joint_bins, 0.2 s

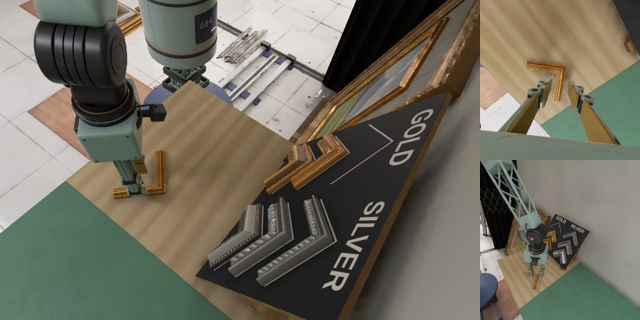R joints 56 42 105 1 32 -102, 455 -632 68, 1 0 -100, 71 -70 0, 46. Torso joints 153. Base. Camera 791 -793 687, -25 47 -85, 81 59 8

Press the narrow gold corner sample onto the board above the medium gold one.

128 133 129 128 121 129 66 128 128 128 128
